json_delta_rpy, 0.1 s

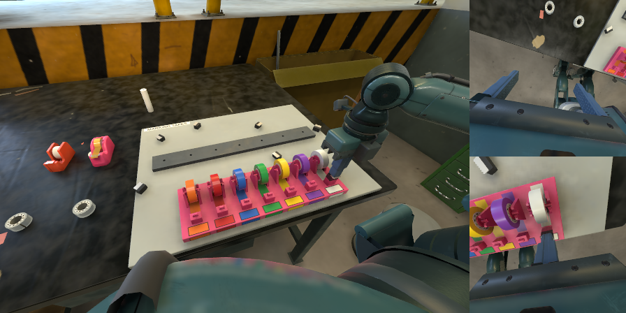R 280 -368 84, -1 0 -100, -8 -100 0, 0. L 289 337 311, 0 0 -100, 0 -100 0, 110. Base. Head -22 45. Camera 104 -30 418, 66 -27 -70, -37 -93 0

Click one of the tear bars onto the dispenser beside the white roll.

{"right": {"position": {"x": -0.1, "y": -0.1, "z": 5.1}}}
